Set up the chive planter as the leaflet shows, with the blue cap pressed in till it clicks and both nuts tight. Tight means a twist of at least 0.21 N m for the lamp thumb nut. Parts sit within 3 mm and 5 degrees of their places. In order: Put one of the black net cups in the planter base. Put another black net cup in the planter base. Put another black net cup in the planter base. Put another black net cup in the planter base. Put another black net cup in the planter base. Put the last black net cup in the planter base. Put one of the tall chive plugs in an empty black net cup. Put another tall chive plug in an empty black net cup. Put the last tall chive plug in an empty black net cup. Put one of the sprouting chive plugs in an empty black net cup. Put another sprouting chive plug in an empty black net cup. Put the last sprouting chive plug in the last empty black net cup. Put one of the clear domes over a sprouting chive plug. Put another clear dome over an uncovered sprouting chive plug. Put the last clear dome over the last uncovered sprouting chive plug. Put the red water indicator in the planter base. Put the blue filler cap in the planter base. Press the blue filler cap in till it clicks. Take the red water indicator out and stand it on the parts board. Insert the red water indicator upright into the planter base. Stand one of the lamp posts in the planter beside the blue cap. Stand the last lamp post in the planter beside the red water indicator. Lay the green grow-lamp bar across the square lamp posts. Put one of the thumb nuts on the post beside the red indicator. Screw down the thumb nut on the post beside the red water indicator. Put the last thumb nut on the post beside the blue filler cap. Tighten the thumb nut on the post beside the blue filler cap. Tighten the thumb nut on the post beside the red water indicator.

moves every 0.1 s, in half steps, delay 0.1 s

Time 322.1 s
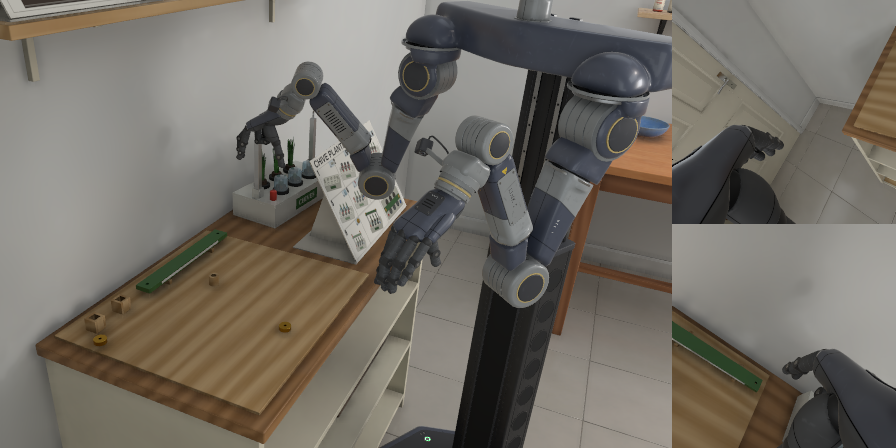C527 R466635614499600500410500543096t515488623i523603625m506606625r490540566l479539559e538643613 L541626472500600500581500558096t515512623i521394624m504394625r487393622l472396602e594643498

B481490500
hold
hold
hold
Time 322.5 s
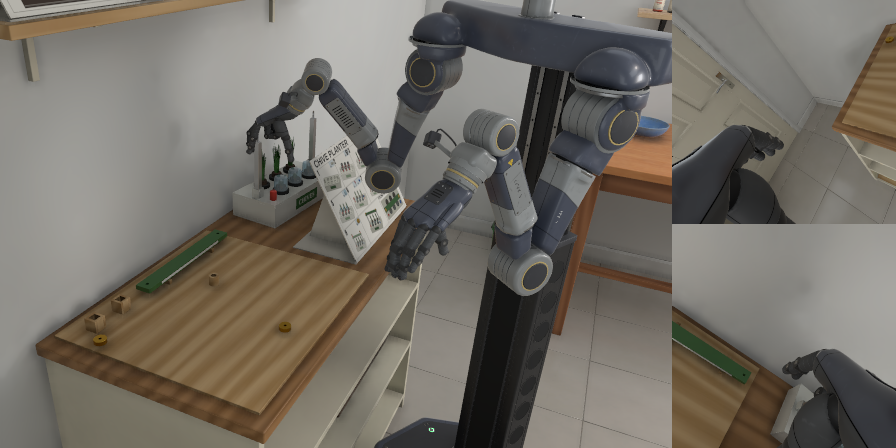C527 R468635619499600500410499543096t515488623i523604625m506606625r490540566l479539559e541643618 L544626476500600500581500558096t515512623i521394624m504394625r487393622l472396602e597643503

hold
hold
hold
hold
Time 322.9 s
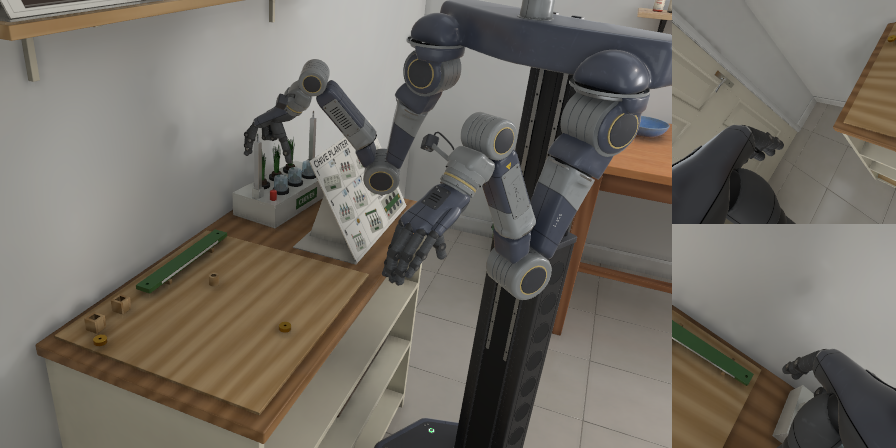C527 R468635618499600500410500543096t515488623i523604625m506606625r490540566l479539559e541643618 L543626476500600500581500558096t515512623i521394624m504394625r487393622l472396602e597643503

hold
hold
hold
hold
